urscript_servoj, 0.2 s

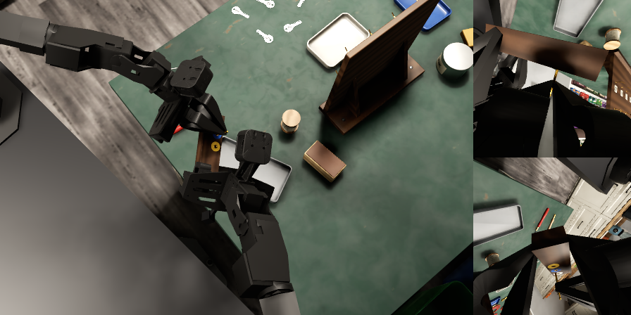R joints 57 4 108 34 26 -1, 294 -24 184, 18 72 -67, -59 63 51, 35. L joints 53 10 96 37 27 -43, 350 -4 221, 24 -77 -59, 94 33 -5, 2. Camera 157 -232 1005, 21 21 -95, 69 -72 -1
servoj([0.9899, 0.0718, 1.8877, 0.5887, 0.4456, -0.0134]) # right
rq_move(119) # right
servoj([0.9209, 0.1734, 1.6772, 0.6470, 0.4705, -0.7466]) # left
rq_move(247) # left

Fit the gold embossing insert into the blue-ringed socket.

servoj([0.9867, 0.0718, 1.8876, 0.5922, 0.4456, -0.0154]) # right
rq_move(158) # right
servoj([0.9209, 0.1716, 1.6789, 0.6424, 0.4680, -0.7458]) # left
rq_move(255) # left
